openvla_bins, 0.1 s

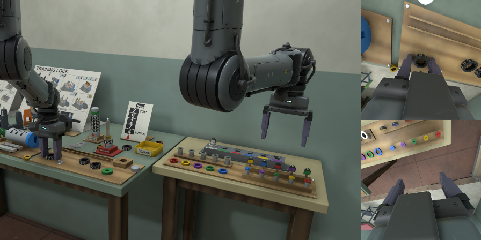R 286 49 798, -5 96 27, 90 16 -40, 94. L -461 124 1029, -5 96 28, 96 12 -26, 45. Base. Camera 1244, 5 -96 -27

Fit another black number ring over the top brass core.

128 128 128 128 128 128 255 128 128 128 128 129 128 13 128 128 128
